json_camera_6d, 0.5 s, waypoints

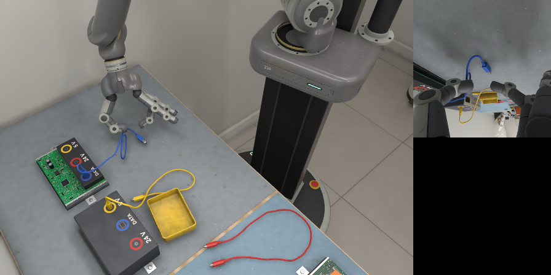R -213 -26 1048, 18 92 35, 96 -24 11, 32, tips 0 -29 158, 30 125 157, 0 26 160, -30 119 162. Camera 1701, 1 -63 -77
{"arm": {"position": [-0.213, -0.026, 1.048], "rotation": [-0.188, -0.319, 0.929, 0.965, -0.237, 0.114], "gripper": 0.032, "thumb": [0.000, -0.029, 0.158], "index": [0.030, 0.125, 0.157], "middle": [0.000, 0.026, 0.160], "ring": [-0.030, 0.119, 0.162]}}

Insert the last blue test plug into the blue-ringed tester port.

{"arm": {"position": [-0.209, -0.027, 1.051], "rotation": [-0.322, -0.303, 0.897, 0.909, -0.364, 0.203], "gripper": 0.032, "thumb": [0.000, -0.029, 0.158], "index": [0.030, 0.125, 0.157], "middle": [0.000, 0.026, 0.160], "ring": [-0.030, 0.124, 0.156]}}
